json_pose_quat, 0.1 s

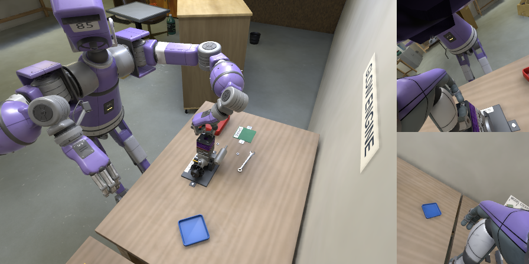R 428 -273 262, 0 0 -100, 100 -1 0, 69, tips 15 5 125, 21 89 125, 4 89 126, -12 89 122. L 471 120 157, 0 0 -100, 92 39 0, 3, tips 18 -34 107, 18 -58 108, 6 -45 63, -10 -43 56. Base. Camera 876 -425 796, -46 58 -68, 79 61 -1
{"right": {"position": [0.428, -0.273, 0.262], "rotation": [0.002, -0.709, -0.705, 0.001], "gripper": 0.069, "thumb": [0.015, 0.005, 0.125], "index": [0.021, 0.089, 0.125], "middle": [0.004, 0.089, 0.126], "ring": [-0.012, 0.089, 0.122]}, "left": {"position": [0.471, 0.120, 0.157], "rotation": [0.002, 0.551, 0.835, -0.001], "gripper": 0.003, "thumb": [0.018, -0.034, 0.107], "index": [0.018, -0.058, 0.108], "middle": [0.006, -0.045, 0.063], "ring": [-0.010, -0.043, 0.056]}, "base": [0.000, 0.000, 0.000]}

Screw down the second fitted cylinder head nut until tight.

{"right": {"ring": [-0.012, 0.088, 0.122]}, "left": {"position": [0.473, 0.121, 0.159], "rotation": [0.004, 0.353, 0.936, 0.003], "gripper": 0.006, "thumb": [0.018, -0.033, 0.107], "index": [0.018, -0.060, 0.108]}}
